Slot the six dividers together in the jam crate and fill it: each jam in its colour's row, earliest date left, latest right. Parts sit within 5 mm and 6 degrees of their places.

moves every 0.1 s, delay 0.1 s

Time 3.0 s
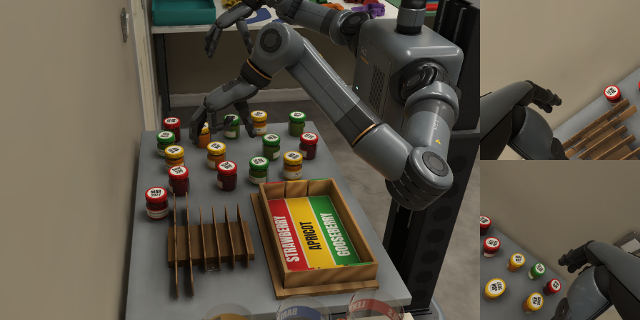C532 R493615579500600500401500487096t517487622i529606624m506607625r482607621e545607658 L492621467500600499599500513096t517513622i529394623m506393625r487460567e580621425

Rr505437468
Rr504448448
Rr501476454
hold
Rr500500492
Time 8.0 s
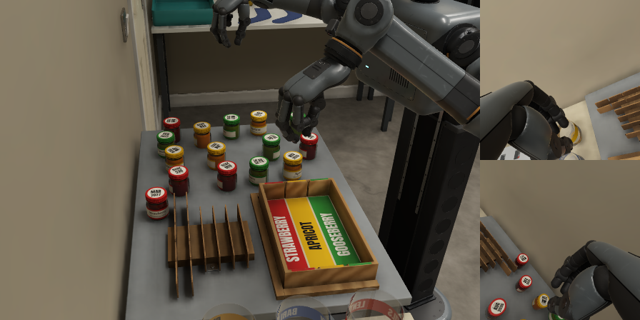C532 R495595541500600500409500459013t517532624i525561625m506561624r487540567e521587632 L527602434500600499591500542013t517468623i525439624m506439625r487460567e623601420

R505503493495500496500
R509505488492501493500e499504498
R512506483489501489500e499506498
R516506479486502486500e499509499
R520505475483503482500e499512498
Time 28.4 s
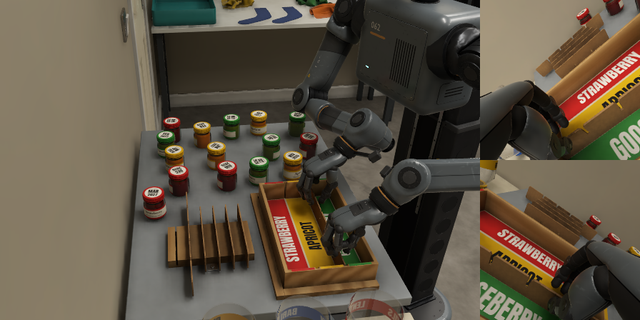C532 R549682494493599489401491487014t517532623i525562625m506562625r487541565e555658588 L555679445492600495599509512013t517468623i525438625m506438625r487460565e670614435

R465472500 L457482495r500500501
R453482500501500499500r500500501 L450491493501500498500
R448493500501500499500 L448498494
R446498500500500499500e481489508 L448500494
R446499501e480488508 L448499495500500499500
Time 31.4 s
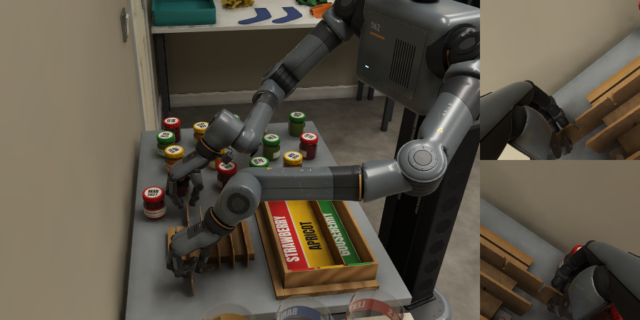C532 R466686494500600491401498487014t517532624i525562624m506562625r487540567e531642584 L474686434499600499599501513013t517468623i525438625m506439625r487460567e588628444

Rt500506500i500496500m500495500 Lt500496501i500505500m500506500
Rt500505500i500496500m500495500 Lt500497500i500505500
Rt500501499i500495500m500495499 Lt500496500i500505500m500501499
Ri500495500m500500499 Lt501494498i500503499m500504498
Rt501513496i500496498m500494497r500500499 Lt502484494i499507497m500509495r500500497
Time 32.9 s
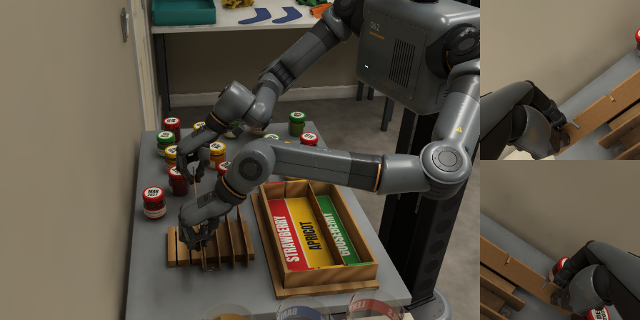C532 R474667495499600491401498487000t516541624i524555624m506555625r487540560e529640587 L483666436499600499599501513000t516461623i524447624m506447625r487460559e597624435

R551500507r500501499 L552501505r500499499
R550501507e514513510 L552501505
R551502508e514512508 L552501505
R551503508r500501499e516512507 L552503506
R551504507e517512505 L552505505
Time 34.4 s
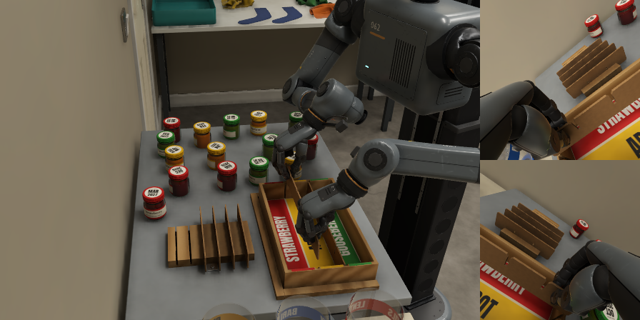C532 R532670503500600491401498487000t516541624i524555624m506555625r487542557e548655596 L540670444499600499599501512000t517461623i524447624m506447625r487458557e653614427

R502512499500501504500 L502513496500500504500
R501513500 L502513496
R500511500 L501512497500499501500
R499512501500500501500 L500511498
R498512501 L500512498
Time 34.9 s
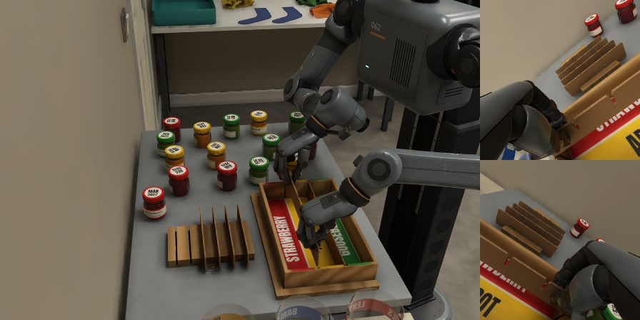C532 R533675503496599490401495487000t516541624i524555624m506555625r487542557e549656597 L541674443495600499599505512000t517461623i524447624m506447625r487458557e655617429

R499515501t505527488r500501500 L500515498
R499519501e500500505 L501519498
R499520500e500499505 L501520497
R499519500e501500504 L501519497
R499516501 L501517498
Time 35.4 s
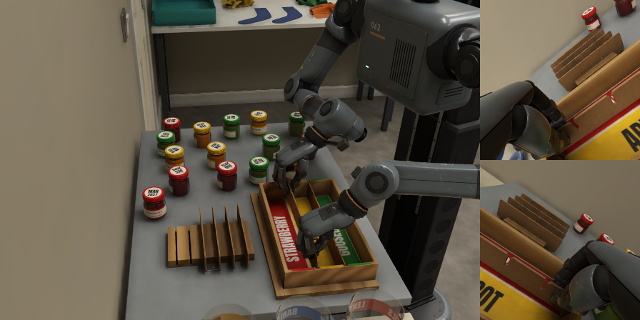C532 R533682503495599490401494487000t517541624i524555624m506555625r486543557e549656599 L540681443495600499599505512000t517461623i524447624m506447625r487458557e655622431

R499513501 L501513498
L501508498
hold
hold
R499503501
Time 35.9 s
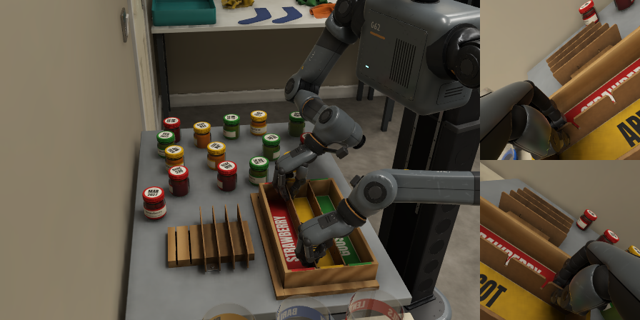C532 R532687503495599490401494487000t517541624i524555624m506555625r486543557e550656600 L541687443495600499599505512000t517461623i524447624m506447625r486457557e655625432

Rt503520492i499490496m500488494 Lt502481492i499509496m500511494r500499500
Rt501507498i500497499m500496498 L500501498t501493498i500503499m500504498r500499500
R499502501t500499500i500501500m500501500 Lt500501500i500499500m500499500r500501500
Rt500499500i500501500m500501500 Lt500501500i500499500m500499500r500501500
Rt500498500i500502500m500502500 Lt500502500i500498500m500498500
Rt500498500i500502500m500502500 Lt500502500i500498500m500498500
Rt500493500i501506500m500505500r500499501 Lt500505500i501494500m500493500r500500502
Rt500492499i501506500m500505499r500499505 L500500500t500506500i501494500m500493500r500501505
R500499499t500494499i500503500r500497507 Lt500503500r500501505
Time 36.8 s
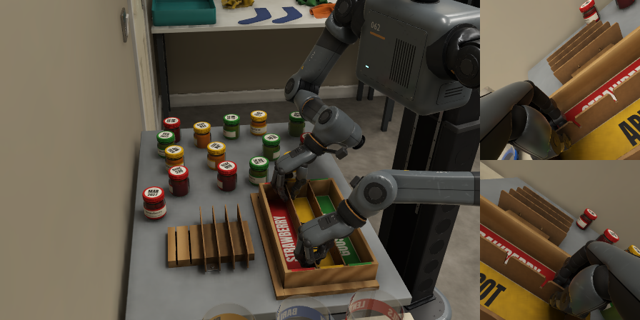C532 R532688503495599490401494487006t517537624i525559624m506559625r486543557e550656600 L541687443495600499599505513005t517465624i524443624m506443625r487458557e655625432

R500492499r500498507 L500495500t500501500r500501506
R500483500r500499505 L500490500i500499500m500500499r500501505
R499474501501498500500 L500484500
R498466502501495500500 L499480501r500500502
R490462509501491500500r500500501e483489507 L491480504
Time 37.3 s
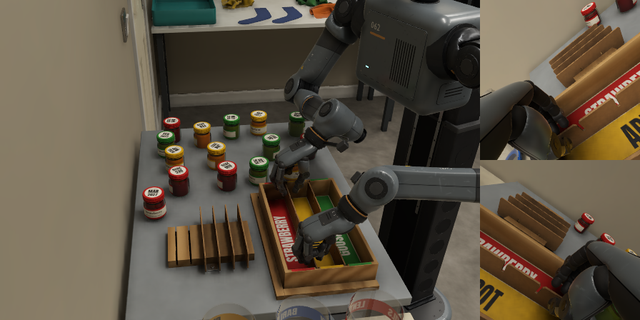C532 R532681503496599491401494486015t517531623i525562624m506563624r487540566e549656599 L541683443495600499599505513013t517468624i525438624m506438624r487460565e655622431

R479462518502487500500t500497500i500503500m500503500 L481482507
R470471527502486500500t500492500i501508500m500508500 L471487510500500499500
R465484535502488500500t500487500i501513500m500513500 L465494512
R465493541501489500500t500483500i502516500m500516500 L463498514500500499500
R467496542501489500500t500483500i502517500m500517500e502474556 L463500515
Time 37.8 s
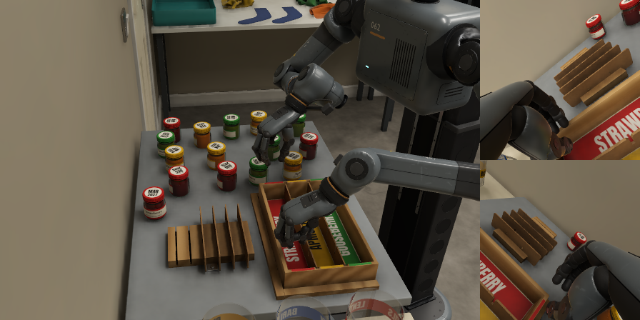C532 R522665512497600493406495467025t517526623i525567624m506568624r487540567e541648612 L531675446496600499599504513013t517468624i525438624m506438624r487460566e643625429

R470498544501490500500e506470555 L464501514
R473498546502490500500m500506500e512466554 L464502513500501499500
R476498548502490500500 L463502513
R479498549501490500500 L463502513
R482499551501489500500 L464502513500499500500
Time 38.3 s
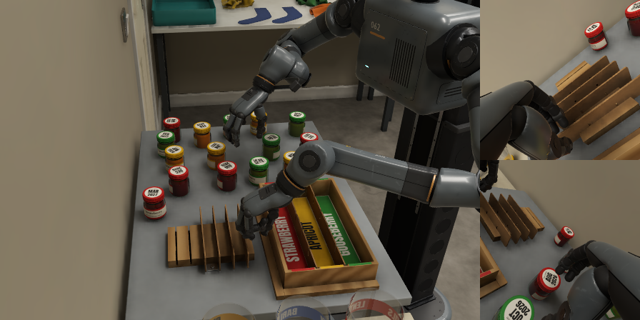C532 R505663537499600496414497448062t517508623i527586624m506586624r487540567e546630642 L511676453498600499599502512013t517468624i525438624m506438624r487460566e621633433

R486498552502489501500 L464502514
R490497552502489501500 L464502514500500500500
R493497552501489500500 L464502513
R496497550501489500500e534463518 L468502512500500499500
R499498548502490500500e534481512 L472501510
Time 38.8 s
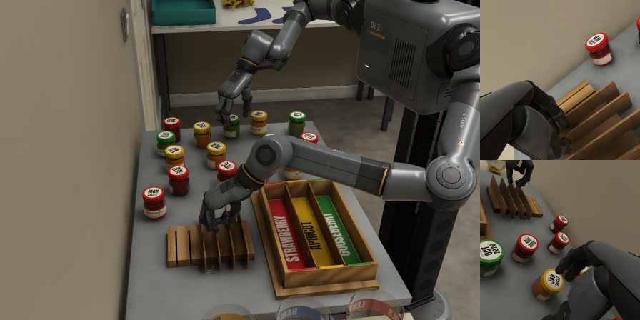C532 R496662566499600498427498431063t516507623i527586624m506587624r487540567e562602662 L490677460499600500599501513013t517468624i525438624m506438624r487460566e600635441

R501498540502492500500 L479501507
R502498528501494500500 L486500505
R501499515501497500500 L493500503
R500500505 L498500500
hold
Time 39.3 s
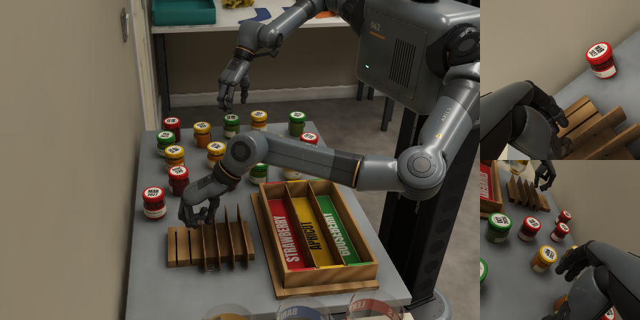C532 R496661587499600500439499421063t516507623i527586624m506587624r487540567e575598667 L478677465500600500599500513013t517468624i525438624m506438624r487460566e590633447

R500500500
L500500500
L501507500
L502515500500500501500
L502520499
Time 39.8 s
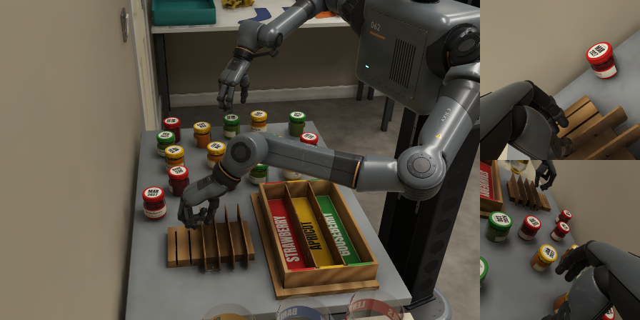C532 R496661587499600500439499421063t516507623i527586624m506587624r487540567e575598667 L478679464500600500599500513013t517468624i525438624m506438624r487460566e590633447

L501519500t500498500i500501500m500501500
L501513500t500495500i500504500m500504500
L501506500
L500502500t500495500i500504500m500504500
Lt500496500i500505500m500504500
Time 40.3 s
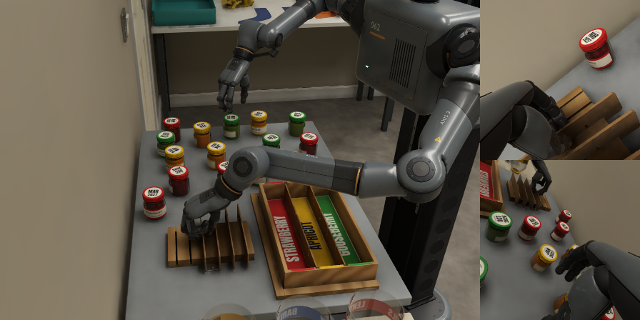C532 R496661587499600500439499421063t516507623i527586624m506587624r487540567e575598667 L478687464499600500599501513007t517465624i525441624m506441624r487460566e591636449

Lt500496500m500504500
Lt500496500i500505500m500505500
Lt500497499i500501499m500501499
Lt502487495i500506497m500505497r500500499
Lt503477490i499510496m500509495r500500497
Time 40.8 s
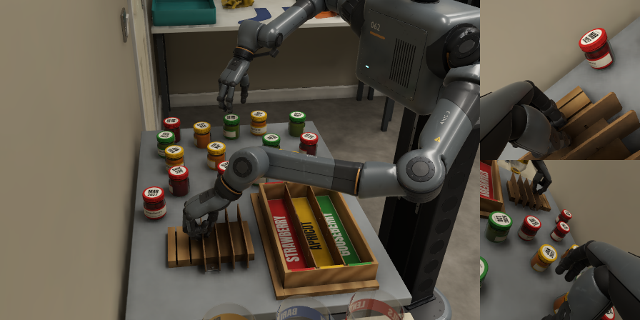C532 R496661587499600500439499421063t516507623i527586624m506587624r487540567e575598667 L478687464499600500599501513000t517462624i524445625m506445625r487460566e591636449

L500493500t504474488i499513495m500512494e499495495
L500483500r500500497
L503472501i499514494r500500497
L507465503
L511469506500506500500r500500497
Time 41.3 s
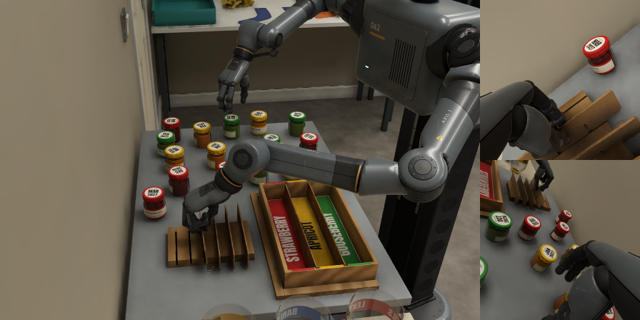C532 R496661587499600500439499421063t516507623i527586624m506587624r487540567e575598667 L478682464499600500599501513000t517459623i524446625m506446624r487460563e591634446

L515479508500512500500
L519488509500516500500r500499497
L521493510500518501500
L523497511500518501500
L525500513500518501500r500499499
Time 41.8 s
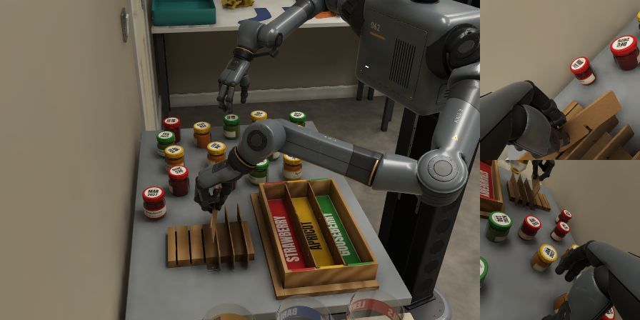C532 R496661587499600500439499421063t516507623i527586624m506587624r487540567e575598667 L487669469498600499600502490000t517459623i524446625m506446624r487459558e598631439

L525500513500519501500
L525500513500519500500
L525500513500518500500
L526501513501518500500
L526500513501518501500
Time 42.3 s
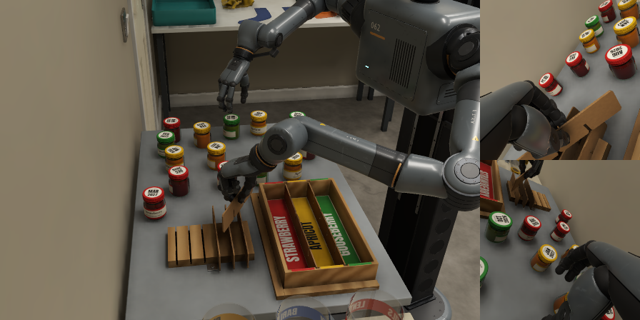C532 R496661587499600500439499421063t516507623i527586624m506587624r487540567e575598667 L501669477496600500590503457000t517459623i524446625m506446624r487458557e608629433

L525500512500518501500
L525501512500518500500
L525501513500519500500
L525500513500519500500
L525500513500518500500e507491494
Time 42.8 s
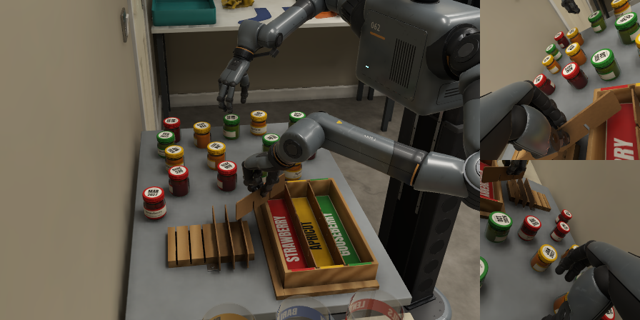C532 R496661587499600500439499421063t516507623i527586624m506587624r487540567e575598667 L515670484495600501569504428000t517459623i524446625m506446624r487458557e615625429

L526500513500518501500
L526500513500518501500
L525501513500518500500
L525501513500518500500
L524500513500518500500
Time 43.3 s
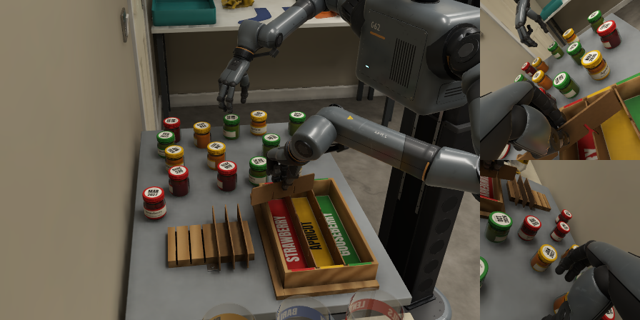C532 R496661587499600500439499421063t516507623i527586624m506587624r487540567e575598667 L528670491494600502544505410000t517459623i524446625m506446624r487458557e618622427

L523500511500517500500
L518500509500513500500
L512500506500509500500
L507500504500505500500
hold
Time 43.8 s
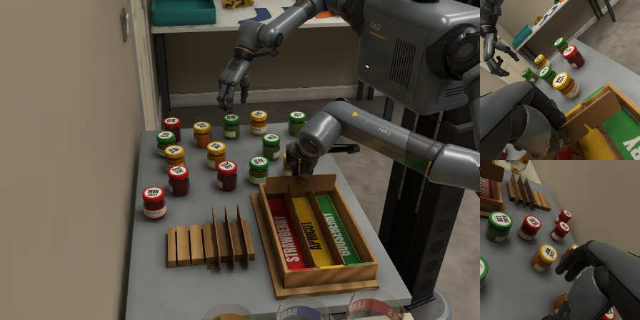C532 R496661587499600500439499421063t516507623i527586624m506587624r487540567e575598667 L540670497494600504515505401000t517459623i524446625m506446624r487458557e620621427

L500500500
hold
hold
L500503498502501499500
L501506496503503498500
L501508497502502498500
